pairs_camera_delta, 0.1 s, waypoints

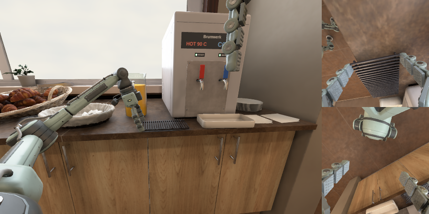R 144 -36 125, 0 96 26, -77 -17 61, 116. L -86 84 592, 34 90 28, -10 -26 96, 109. Camera 254, 0 -96 -26

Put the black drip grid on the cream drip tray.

R: position x=+0 y=+0 z=+0 | L: position x=+1 y=-24 z=-10 rotation rx=-0.1 ry=-0.6 rz=-0.5 grip=-16
